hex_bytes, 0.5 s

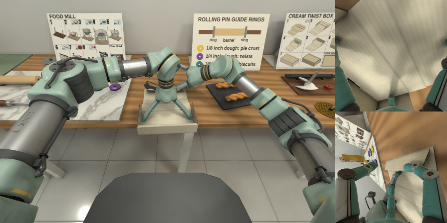R 32 397 562, -78 53 34, 22 74 -64, 71, tips 0 -45 146, 34 21 146, -39 23 146. L -7 469 439, 0 100 -1, -6 1 100, 142, tips 0 110 127, 96 -55 128, -97 -55 128. Base. Head 0 46. Camera 464, 0 73 68, 100 0 0

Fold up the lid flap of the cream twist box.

92664B7E57FD809AF875B80080080083780C7FE8008008008008008008008008000008007F47FC80080080081A803809800800800800800
